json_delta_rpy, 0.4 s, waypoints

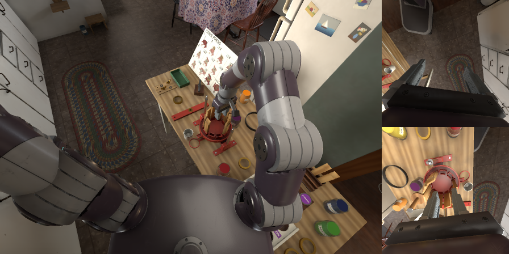R 467 -145 286, 1 0 -100, -50 87 0, 32. L 211 438 371, 0 0 -100, 1 100 0, 94. Base. Camera 8 3 962, 50 0 -87, -1 -100 0

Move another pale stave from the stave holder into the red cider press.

{"right": {"position": {"x": -58.1, "y": -149.2, "z": -19.8}, "rotation": {"roll": -0.1, "pitch": 0.5, "yaw": -0.7}}, "left": {"position": {"x": 0.8, "y": -1.4, "z": 0.5}, "rotation": {"roll": 0.1, "pitch": 0.0, "yaw": 0.0}}, "base": {"forward": -0.1, "left": -0.1, "turn_left": 0.0}}
